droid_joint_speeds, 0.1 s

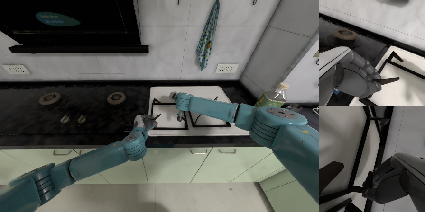R joints 82 18 -92 70 15 -53 20, 715 -130 59, 54 -54 -64, 71 70 1, 0, tips 15 39 125, 23 53 126, 6 53 126. L joints 46 24 -68 111 -16 -77 138, 553 36 59, 58 -58 -58, -71 -70 0, 0, tips 15 -40 124, 24 -54 126, 6 -55 125. Torso joints 257. Base. Head 0 43. Camera 171 0 517, 73 0 -68, 0 -100 0

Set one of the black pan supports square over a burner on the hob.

[0.12, 0.08, 0.06, 0.20, 0.14, -0.15, -0.12, 0.99, 0.000, 0.000, 0.000, 0.000, 0.000, 0.000, 0.000, 0.000, 0.000, 0.07, 0.00, 0.10, 0.20, 0.13, -0.19, -0.15, 1.00, 0.000, 0.000, 0.000, 0.000, 0.000, 0.000, 0.000, 0.000, 0.000, 0.001, 0.000, 0.000, 0.00, 0.00, 0.00]
